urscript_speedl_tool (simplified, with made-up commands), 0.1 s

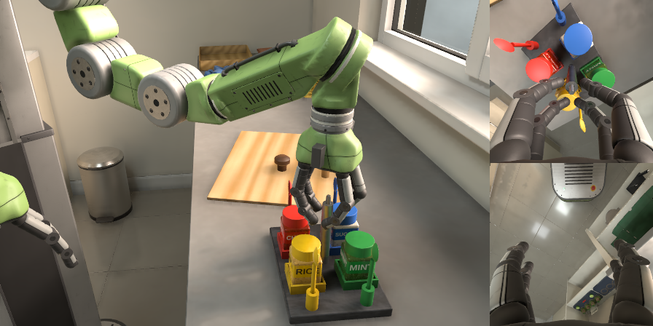R -317 371 410, 0 100 0, 76 0 65, 126, tips 18 -74 147, 18 74 147, -18 74 147, -18 -74 147. L 118 376 552, -1 100 0, 84 1 -54, 23, tips 18 20 146, 18 -19 147, -18 -9 147, -18 13 147. Base. Camera 508, -1 46 89, 100 2 0

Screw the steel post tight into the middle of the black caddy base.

right: speedl(in_tool([0.000, 0.000, 0.000, 0.00, 0.00, 0.00]), a=5)
right: rq_move(0)
right: set_thumb([0.000, 0.000, 0.000])
right: set_index([0.000, 0.000, 0.000])
right: set_middle([0.000, 0.000, 0.000])
right: set_ring([0.000, 0.000, 0.000])
left: speedl(in_tool([0.001, 0.035, 0.001, 0.03, 0.00, -2.04]), a=5)
left: rq_move(205)
left: set_thumb([0.000, -0.019, 0.010])
left: set_index([0.000, 0.016, 0.000])
left: set_middle([0.000, -0.012, -0.001])
left: set_ring([0.000, 0.000, 0.000])
set_base([0.000, 0.000, 0.00])
